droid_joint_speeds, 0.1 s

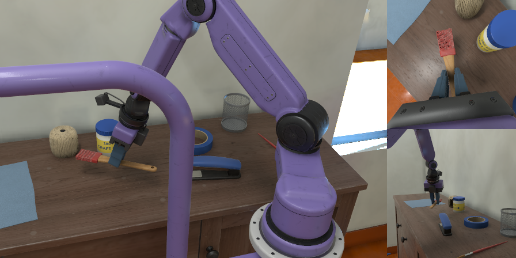R joints 23 -64 45 109 37 10 126, 438 249 74, 17 28 -94, 86 -51 0, 18. Camera -493 379 754, 80 -28 -53, -30 -95 5

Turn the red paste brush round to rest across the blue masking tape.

[0.79, -0.22, -0.18, -0.31, -0.27, 0.69, -0.66, 1.00]
